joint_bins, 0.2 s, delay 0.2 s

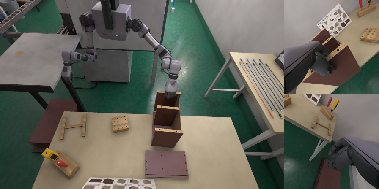R joints 7 3 126 2 -96 2, 463 -278 910, 0 1 -100, 100 -1 0, 17, tips 15 31 124, 22 63 125, 5 63 125, -11 40 66, -27 37 59. L joints 27 53 94 54 -81 3, 551 543 1028, 2 -2 -100, -100 3 -2, 11, tips 15 -33 124, 22 -59 126, 5 -58 125, -12 -56 121, -30 -55 108. Torso joints 431. Base. Camera 1210 454 1855, -60 -8 -79, -18 98 3

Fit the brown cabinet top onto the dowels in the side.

128 128 128 128 128 128 46 128 128 128 128 128 128 128 128 128 128 128 128 128 128 128 130 126 127 125 127 126 0 128 128 128 128 128 128 128 128 128 128 128 128 128 128 128 128 128 128 128
